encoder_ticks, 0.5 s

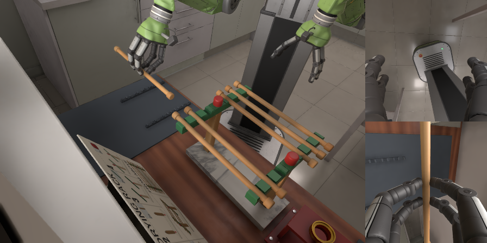R joints 8 -7 73 51 30 -111 46, 620 -301 226, 43 -16 -89, 84 -31 46, 7, tips 19 -11 146, 18 12 146, -18 11 146, -18 -12 146. L joints -19 -66 86 102 117 158 -154, 301 95 214, 6 -12 -99, -30 -95 10, 126, tips 18 74 147, 18 -74 147, -18 -74 147, -18 74 147. Torso joints 738. Base. Camera 1111 96 652, -62 -31 -72, -50 87 5
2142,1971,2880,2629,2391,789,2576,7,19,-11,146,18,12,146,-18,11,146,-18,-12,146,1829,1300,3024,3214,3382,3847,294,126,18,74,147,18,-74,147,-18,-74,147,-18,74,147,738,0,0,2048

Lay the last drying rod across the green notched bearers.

1994,2069,2943,2545,2369,688,2744,0,19,-1,141,18,-3,139,-18,-5,138,-18,4,139,1829,1300,3023,3215,3382,3847,294,126,18,74,147,18,-74,147,-18,-74,147,-18,74,147,738,0,0,2048
